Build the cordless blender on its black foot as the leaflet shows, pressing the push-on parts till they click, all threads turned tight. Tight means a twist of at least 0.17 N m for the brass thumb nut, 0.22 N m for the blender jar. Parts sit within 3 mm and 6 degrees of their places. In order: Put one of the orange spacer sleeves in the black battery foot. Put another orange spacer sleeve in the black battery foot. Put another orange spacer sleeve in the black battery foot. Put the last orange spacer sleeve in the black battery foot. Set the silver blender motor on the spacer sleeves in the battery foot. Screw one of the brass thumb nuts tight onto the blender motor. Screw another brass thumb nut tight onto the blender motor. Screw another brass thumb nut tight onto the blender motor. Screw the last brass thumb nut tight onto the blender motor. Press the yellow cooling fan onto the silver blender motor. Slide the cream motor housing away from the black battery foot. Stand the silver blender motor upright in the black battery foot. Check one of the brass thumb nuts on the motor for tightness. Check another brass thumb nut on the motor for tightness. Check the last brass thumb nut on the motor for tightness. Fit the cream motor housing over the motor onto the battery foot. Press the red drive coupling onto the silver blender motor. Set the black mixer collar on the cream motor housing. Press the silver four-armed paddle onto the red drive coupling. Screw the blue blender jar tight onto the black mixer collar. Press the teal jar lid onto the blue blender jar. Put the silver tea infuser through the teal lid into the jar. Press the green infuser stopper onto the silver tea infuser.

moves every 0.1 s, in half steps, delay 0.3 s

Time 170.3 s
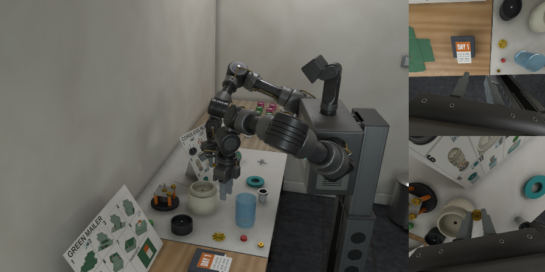C525 R507735663500600500583500556020e531636712 L523697540500600500544500590035e563615494

B506500574
B505500566
R501498502 B505500556
R501498504 L501498504 B504500546
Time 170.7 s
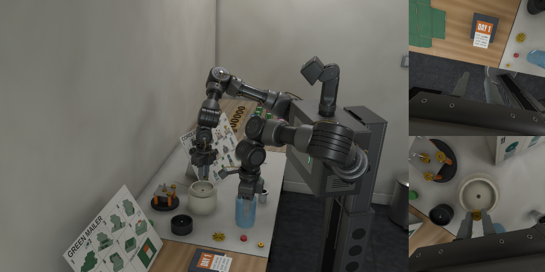C525 R498735637500600500570500571020e515636693 L538697520500600500526500597035e583615484

B503500533
R499500504 L497500503 B502500520
L497500503
R501500504
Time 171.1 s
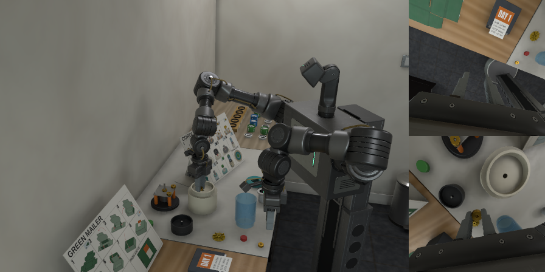C525 R495734616500600500559500581020e502636672 L553697506500600500510500599035e604615477

hold
L500498502
R500500500
hold
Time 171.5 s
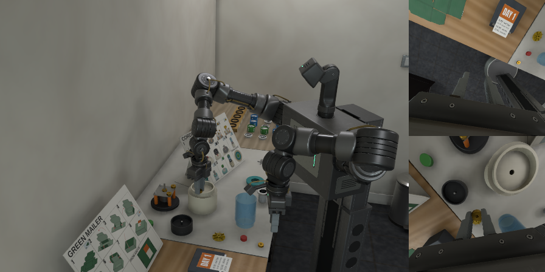C525 R495734613500600500557500582020e500636667 L555697505500600500508500600035e609615477

hold
hold
R478504513
R452506528500502500500
